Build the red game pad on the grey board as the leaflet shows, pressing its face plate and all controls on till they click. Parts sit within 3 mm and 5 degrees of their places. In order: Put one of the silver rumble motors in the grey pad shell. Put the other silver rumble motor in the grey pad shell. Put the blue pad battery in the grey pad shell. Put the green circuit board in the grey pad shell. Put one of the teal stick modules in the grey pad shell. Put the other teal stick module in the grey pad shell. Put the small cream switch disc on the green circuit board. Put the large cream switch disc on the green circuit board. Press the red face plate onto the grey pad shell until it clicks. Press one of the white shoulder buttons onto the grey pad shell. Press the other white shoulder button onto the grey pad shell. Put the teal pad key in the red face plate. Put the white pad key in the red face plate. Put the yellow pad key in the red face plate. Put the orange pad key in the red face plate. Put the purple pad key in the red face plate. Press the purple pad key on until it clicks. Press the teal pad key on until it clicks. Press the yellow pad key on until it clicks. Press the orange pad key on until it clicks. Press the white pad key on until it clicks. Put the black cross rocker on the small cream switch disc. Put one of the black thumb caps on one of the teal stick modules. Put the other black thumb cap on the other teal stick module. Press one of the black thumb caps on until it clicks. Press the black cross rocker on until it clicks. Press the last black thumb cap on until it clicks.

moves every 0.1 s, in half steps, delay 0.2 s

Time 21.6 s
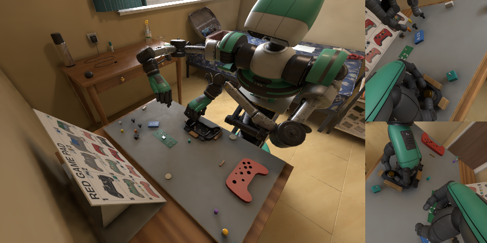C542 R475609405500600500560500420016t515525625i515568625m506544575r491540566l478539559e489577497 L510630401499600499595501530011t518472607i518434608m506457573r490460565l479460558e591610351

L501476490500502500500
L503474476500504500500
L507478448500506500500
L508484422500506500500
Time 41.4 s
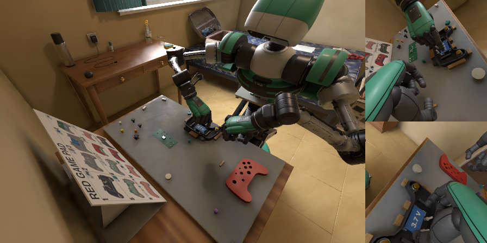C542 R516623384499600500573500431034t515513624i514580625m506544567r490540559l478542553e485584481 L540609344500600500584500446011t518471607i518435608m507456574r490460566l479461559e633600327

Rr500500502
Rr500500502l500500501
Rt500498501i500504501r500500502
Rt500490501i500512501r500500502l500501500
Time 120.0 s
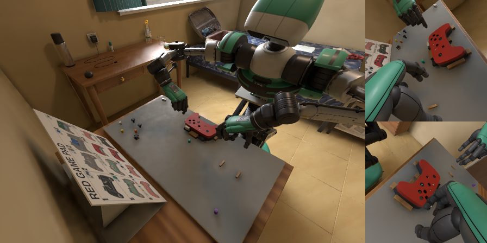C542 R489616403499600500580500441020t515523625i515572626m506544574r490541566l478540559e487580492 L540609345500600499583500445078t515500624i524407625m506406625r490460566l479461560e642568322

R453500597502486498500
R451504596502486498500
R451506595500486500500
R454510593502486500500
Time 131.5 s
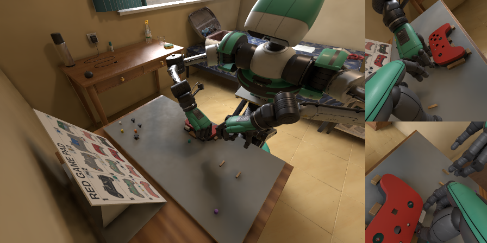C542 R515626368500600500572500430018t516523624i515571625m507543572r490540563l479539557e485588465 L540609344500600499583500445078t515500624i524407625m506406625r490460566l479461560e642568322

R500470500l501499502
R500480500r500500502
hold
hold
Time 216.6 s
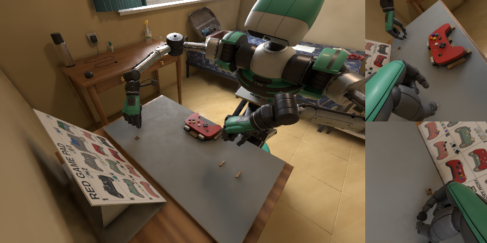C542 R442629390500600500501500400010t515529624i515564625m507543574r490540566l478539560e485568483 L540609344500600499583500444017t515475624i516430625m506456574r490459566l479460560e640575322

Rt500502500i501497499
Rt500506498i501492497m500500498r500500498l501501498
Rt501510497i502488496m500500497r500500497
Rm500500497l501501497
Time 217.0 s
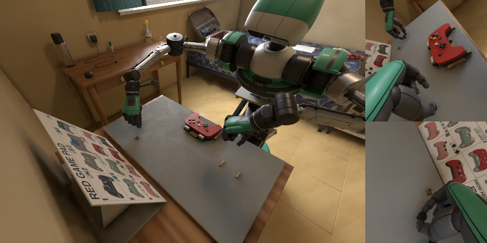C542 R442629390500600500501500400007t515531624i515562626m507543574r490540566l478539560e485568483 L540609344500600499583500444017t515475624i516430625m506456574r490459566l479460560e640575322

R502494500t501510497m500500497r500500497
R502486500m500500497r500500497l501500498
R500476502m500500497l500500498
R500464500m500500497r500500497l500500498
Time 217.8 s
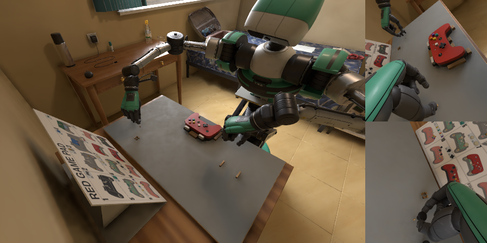C542 R442623390500600500501500400005t515532624i516561625m507544567r490540560l479540555e486566484 L540609344500600499583500444017t515475624i516430625m506456574r490459566l479460560e640575322

R577478482500534500500
R596484478500536500500
R606490477500534500500t502510498m500501499r500501499l500501499
R608492476500534498500
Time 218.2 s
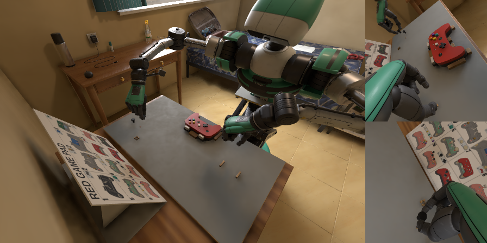C542 R452614388500600500482500402005t515532624i516561625m507544564r490541557l478541552e488561489 L540609344500600499583500444017t515475624i516430625m506456574r490459566l479460560e640575322

R608496476500534498500e504470488
R606498477500534498500
R606498477500534498500
R608500476500534498500
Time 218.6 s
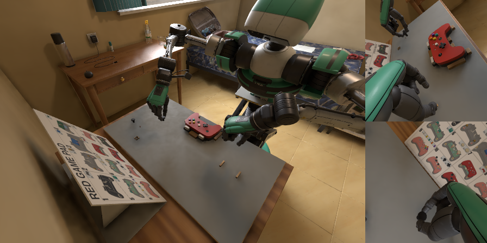C542 R475613383499600500458500409006t516532624i516561625m507545563r490542556l478542551e489557491 L540609344500600499583499444017t515475624i516430625m506456574r490459566l479460560e640575322

R608504476500534500500e501456428
R606506476500534500500e508454410
R598508478500534498500e517456401
R585510483500532498500
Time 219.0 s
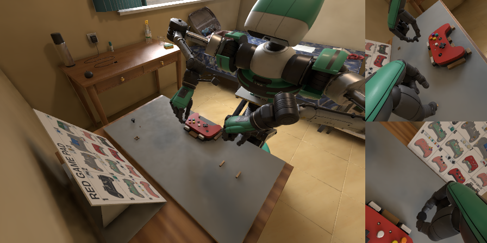C542 R496613379500600500439500421006t516532624i516561625m507545563r490542556l478542551e489549479 L540609344500600499583499444017t515475624i516430625m506456574r490459566l479460560e640575322

R564510486500526500500
R546512490500522500500
R529510494500518498500
R517510496500514498500
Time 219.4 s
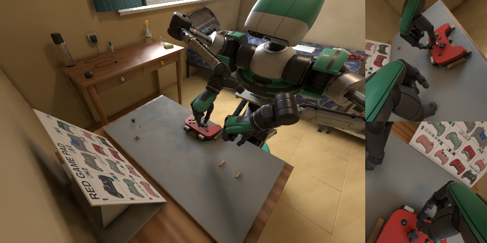C542 R517615375499600499420499440006t516532624i516561625m507545563r490542556l478542551e493541460 L540609344500600499583499444017t515475624i516430625m506456574r490459566l479460560e640575322

R508508499500510500500
R504502501
R502500500
hold
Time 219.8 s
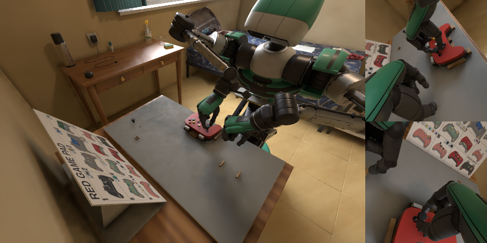C542 R521617374499600499414499449006t516532624i516561625m507545563r490542556l478542551e495541452 L540609344500600499583499444017t515475624i516430625m506456574r490459566l479460560e640575322

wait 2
R500502502
R497504504
R497506504
R500506502
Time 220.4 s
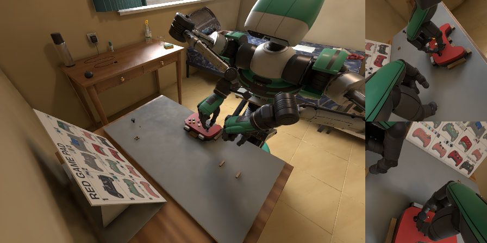C542 R521618374499600499414499449006t516532624i516561625m507545563r490542556l478542551e495541452 L540609344500600499583500444017t515475624i516430625m506456574r490459566l479460560e640575322

hold
hold
hold
R500500500
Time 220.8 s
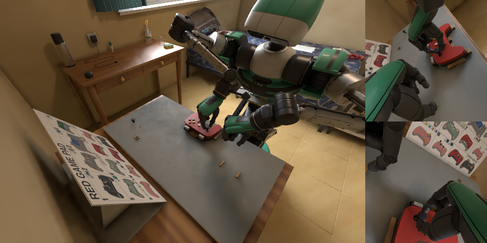C542 R521619374499600499414499449006t516532624i516561625m507545563r490542556l478542551e494542452 L540609344500600499583500444017t515475624i516430625m506456574r490459566l479460560e640575322

R500502502
R500504502
R500504500
R500504500
R500506500
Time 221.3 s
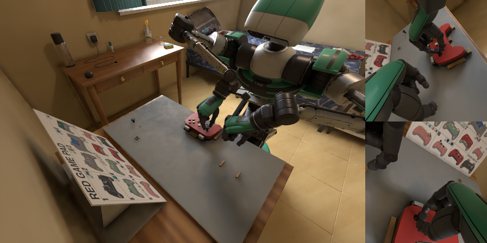C542 R521619374499600499414499449006t516532624i516561625m507545563r490542556l478542551e494542452 L540609344500600499583500444017t515475624i516430625m506456574r490459566l479460560e640575322

hold
hold
hold
hold
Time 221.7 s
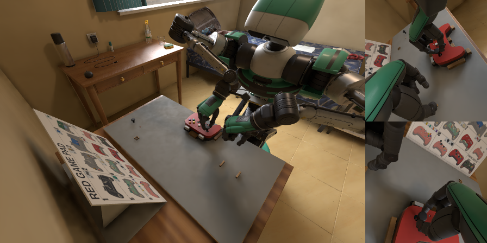C542 R521620374499600499414499449006t516532624i516561625m507545563r490542556l478542551e494542452 L540609344500600499583500444017t515475624i516430625m506456574r490459566l479460560e640575322

hold
R500498502
R500492502
hold
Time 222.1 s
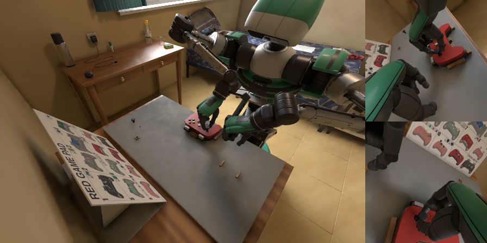C542 R521620374499600499414499449006t516532624i516561625m507545563r490542556l478542551e494542452 L540609344500600499583500444017t515475624i516430625m506456574r490459566l479460560e640575322

hold
R502500500t501511496i501491497r499501500
R502502500
R500502500
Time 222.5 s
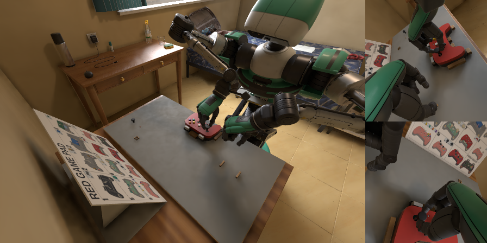C542 R521619374499600499414499449006t516532624i516561625m507545563r490542556l478542551e494542452 L540609344500600499583500444017t515475624i516430625m506456574r490459566l479460560e640575322

hold
R500500500
hold
hold
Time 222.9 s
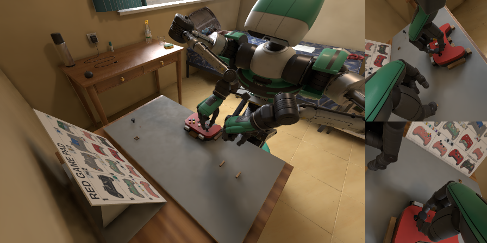C542 R521619374499600499414499449005t516533623i515561625m507545563r490543556l478542551e494542452 L540609344500600499583500444017t515475624i516430625m506456574r490459566l479460560e640575322

hold
R500500500
R500502500
R500504500
R500504500e504494497
R502504502e507494495
R502504502e500502498
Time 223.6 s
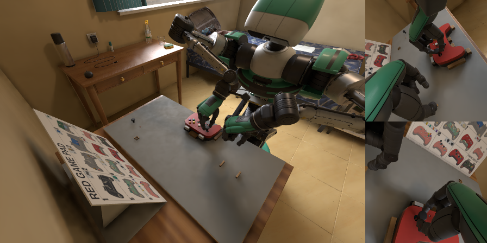C542 R521620374499600499414499449005t516533623i515561625m507545563r490543556l478542551e494542452 L540609344500600499583500444017t515475624i516430625m506456574r490459566l479460560e640575322

Rt500509498i501489497e498504500
R498500500
hold
hold
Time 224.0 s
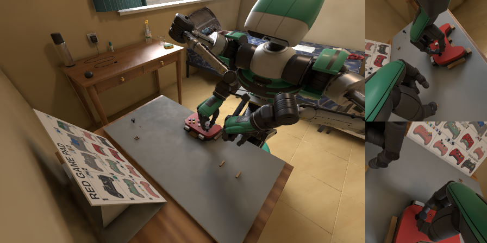C542 R521620374499600499414499449005t516532624i515561625m507545563r490543556l478542551e495542451 L540609344500600499583500444017t515475624i516430625m506456574r490459566l479460560e640575322

hold
R500504500
R500508500
hold
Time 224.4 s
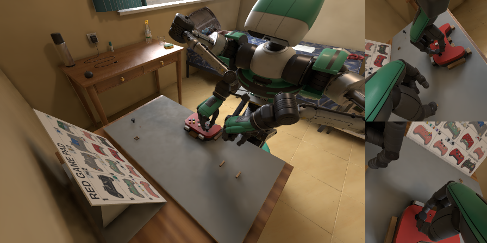C542 R521620374499600499414499449006t516532624i515561625m507545563r490543556l478542551e495542451 L540609344500600499583500444017t515475624i516430625m506456574r490459566l479460560e640575322

hold
hold
Rt500505499i501495499
Rt500499500i500499500
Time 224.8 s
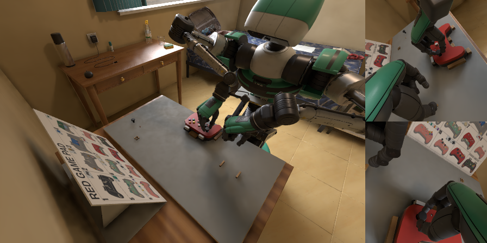C542 R521622374499600500414499449006t516532624i515561625m507545563r490543556l478542551e494542451 L540609344500600499583500444017t515475624i516430625m506456574r490459566l479460560e640575322

Ri500501500
Rt500498500i500501500
Rt500498500i500502500
Rt500498500i500502500
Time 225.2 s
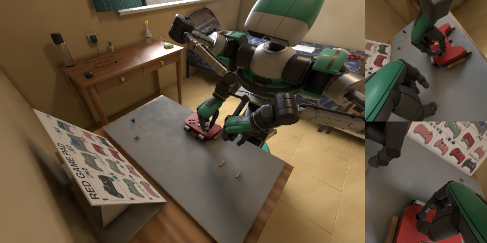C542 R521621374499600499414499449008t516530624i515563626m507545563r490543556l478542551e494542451 L540609344500600499583500444017t515475624i516430625m506456574r490459566l479460560e640575322

Ri500503500m500500501
Rm500500502r500500503l500499501
Rt500499500m500499507r500500504l501497504
Rr500499504l501498506
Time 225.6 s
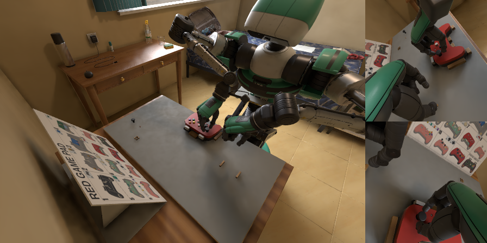C542 R521621374499600499414499449011t516529624i515565626m507545563r490543556l478542551e494542451 L540609344500600499583500444017t515475624i516430625m506456574r490459566l479460560e640575322

R500494502m500500504r501496505l500500504
R502486502m499500502r501497504l500500503
R496478503500496500500m499500502r500498503
R481474506500486500500r500500502l500500502
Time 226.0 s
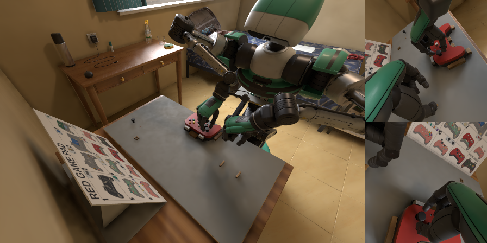C542 R521621374499600499414499449012t515528624i515566626m507544569r490540562l478540557e494542451 L540609344500600499583500444017t515475624i516430625m506456574r490459566l479460560e640575322

R458474511500476500500m500500502l500500502
R431478519500470500500m500500502r500501502e480516592
R410486529500468500500m500500502l501499501e480530610
R399488531498466500500m500500502e485544615
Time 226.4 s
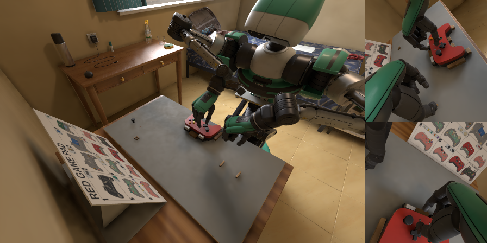C542 R514615376499600500421499439012t515528624i515567626m506543572r490540565l478540559e492542460 L540609344500600500583500444017t515475624i516430625m506456574r490459566l479460560e640575322

R397492531500468500500m500500502
R395494531500470500500e497558588
R395496533500470500500
R393500532500470502500
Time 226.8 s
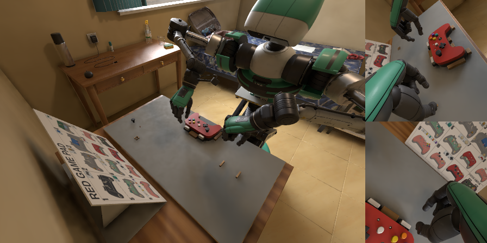C542 R493613382500600500438500421012t515528624i515567626m506543574r490540566l479539560e489551483 L540609344500600499583500444017t515475624i516430625m506456574r490459566l479460560e640575322

R395498531500472502500
R395500533500472502500
R395502533500470500500
R395506533500470500500
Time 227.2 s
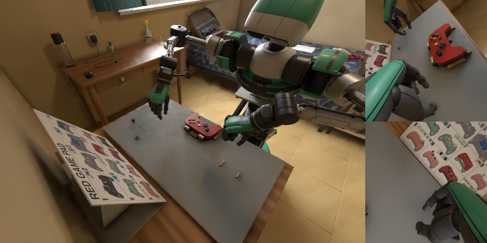C542 R469613389500600500457500410012t515528624i515567626m506543574r490540566l479539560e489560495 L540609344500600499583500444017t515475624i516430625m506456574r490459566l479460560e640575322

R395506531500468502500e492504483
R397508531500466502500e488502466
R410512527500468502500e487506460
R429518521500470502500e486512456
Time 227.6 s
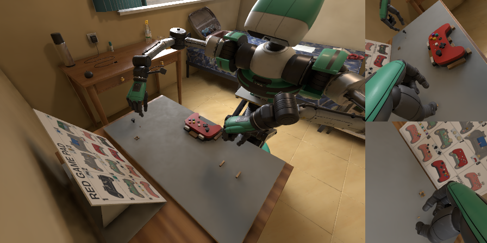C542 R446614396501600500479500402012t515528624i515567626m506543574r490540566l479539560e489563495 L540609344500600499583500444017t515475624i516430625m506456574r490459566l479460560e640575322

R452518514500476502500
R477522509500484502500
R493518505500492502500
hold
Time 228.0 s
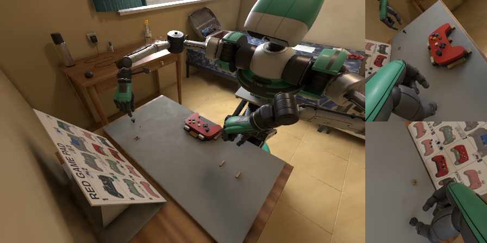C542 R433618399501600500499500400012t515528624i515567626m506543574r490540566l479539560e486565486 L540609344500600499583500444017t515475624i516430625m506456574r490459566l479460560e640575322

hold
hold
R500504498502500500500t500497500i500502499
R500506498
R500510500
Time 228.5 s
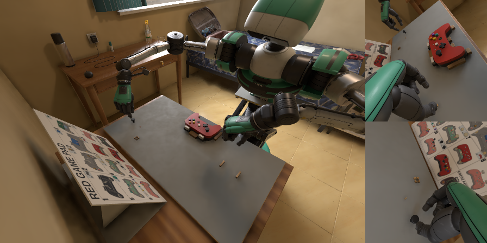C542 R432620400500600500502500400012t515528624i515567626m506543574r490540566l479539560e486566485 L540609344500600499583500444017t515475624i516430625m506456574r490459566l479460560e640575322

R500514502
R500518500t500499500
R500522500
R502522500
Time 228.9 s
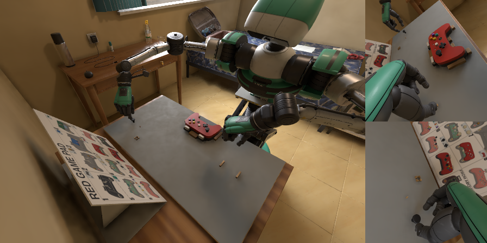C542 R432623400500600501502501400016t515525624i516568625m506543574r490540566l479539560e485567484 L540609344500600499583500444017t515475624i516430625m506456574r490459566l479460560e640575322

R500520500
R500514500
R500510500
hold
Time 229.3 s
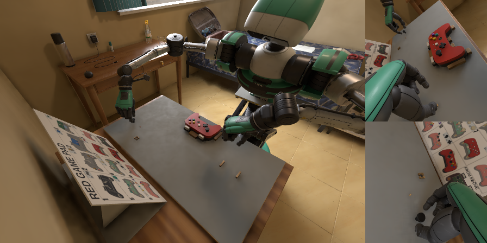C542 R432627399500600501502501400016t515524624i516568625m506543574r490540566l479539560e485569484 L540609344500600499583500444017t515475624i516430625m506456574r490459566l479460560e640575322

hold
R502500502
hold
Rt500502500
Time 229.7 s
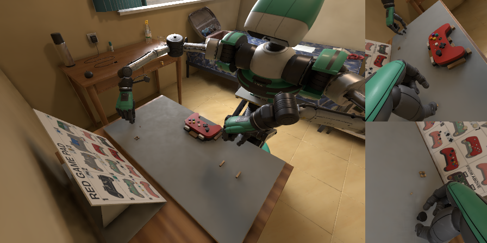C542 R432629399500600500502500400016t515524624i516568625m506543574r490540566l479539560e485569484 L540609344500600499583500444017t515475624i516430625m506456574r490459566l479460560e640575322

Rt500504500i500497500
Rt500504500
Rt500504500
Rt500503500i500497500
Rt500503500
Rt500503500
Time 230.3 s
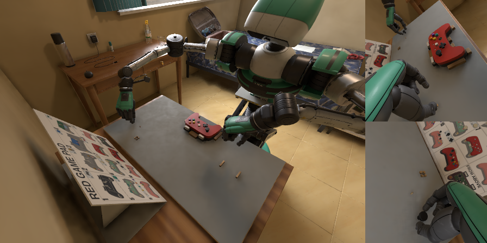C542 R432629400500600500502500400010t515529624i516566625m506543574r490540566l479539560e485569484 L540609344500600499583500444017t515475624i516430625m506456574r490459566l479460560e640575322

Rt500503500i500497500
Rt500503500
Rt499499500i499501500
Rt500504499i500498499m500500499r500500499l500500499
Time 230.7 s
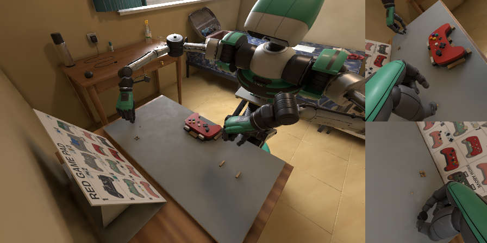C542 R432629400500600500502500400007t516532624i516564625m506543574r490540566l479539560e485569484 L540609344500600499583500444017t515475624i516430625m506456574r490459566l479460560e640575322

Rt501508498i501493498m500500497r500500497l500500498
R500498500t501511497i501490497l501500497
R500490500m500500497r500500497
R500480500m500500497r500500497l501501497
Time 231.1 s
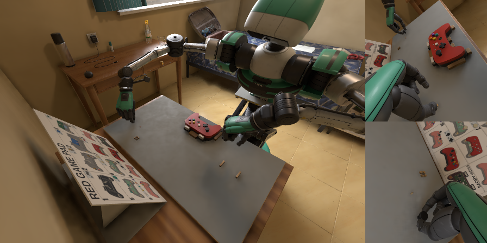C542 R432629400500600501502500400005t515533624i516563625m506544573r490540564l479539558e485569484 L540609344500600499583500444017t515475624i516430625m506456574r490459566l479460560e640575322

R500468500m500500497r500500497
R500460500m500500497r500500497l500500498e502482500
R502450500500498500500m500500497r500500497l500500498e502480500
R508444497500496500500e504482503
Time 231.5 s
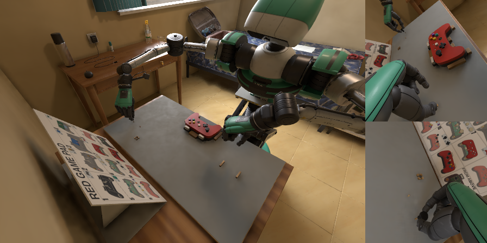C542 R432624400500600500502500400005t515533624i515563625m506544569r490540561l479540555e485568484 L540609344500600499583500444017t515475624i516430625m506456574r490459566l479460560e640575322

R537456495500490500500m500500497r500501497l500501498e504486515
R568466491500484500500
R592480488500480500500m500500497l500501498
R605486485500480500500
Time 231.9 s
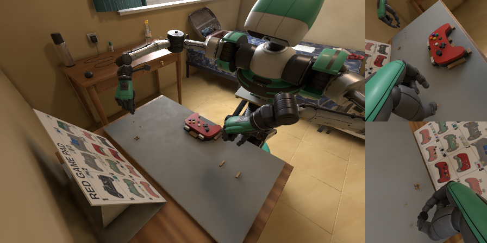C542 R438614399500600500507500400005t515533624i515563625m506544566r491540558l479540553e486564486 L540609344500600500583500444017t515475624i516430625m506456574r490459566l479460560e640575322

R609492484500482498500m500501498r499501499l500501499
R611496484500484498500e507496527
R611496484500484498500
R611498484500482498500i501491497r500502499
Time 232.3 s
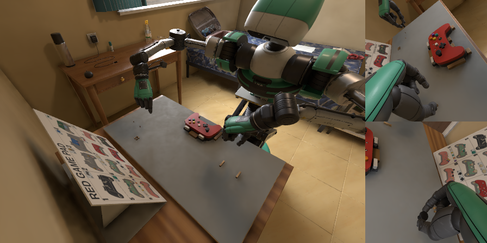C542 R457611396499600500519501402005t515533624i515563625m507544563r490541557l478541551e488564493 L540609344500600500583500444017t515475624i516430625m506456574r490459566l479460560e640575322

R611500486500482498500
R609502486500484498500
R609504484500484498500e497494494
R607508484500482498500e496490487
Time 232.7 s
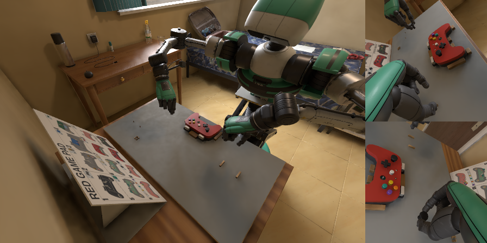C542 R484611393499600501533501406005t515533624i515562624m507545563r490543556l478542551e489564497 L540609344500600500583500444017t515475624i516430625m506456574r490459566l479460560e640575322

R597510486498482498500e494490483
R580514490498484500500e496494483
R557514493500486500500e494496483
R537516497500488498500e494500485
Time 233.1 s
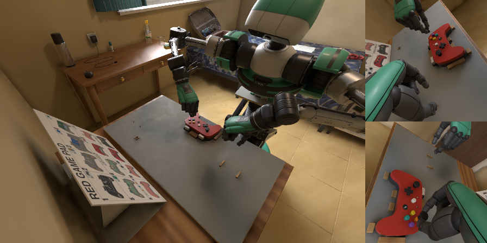C542 R506613390500600500545501411005t515533624i515562624m507545563r490543555l478542551e489562494 L540609344500600499583500444017t515475624i516430625m506456574r490459566l479460560e640574322

R516518498e495502491
R504516499
hold
hold
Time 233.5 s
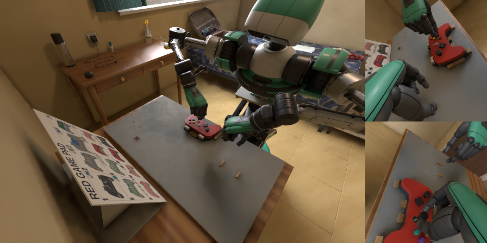C542 R513617389500600501551501414005t515533624i515562624m507545563r490543555l478542551e488562491 L540609344500600500583500444017t515475624i516430625m506456574r490459566l479460560e640575322

R500500502
hold
hold
R498502500
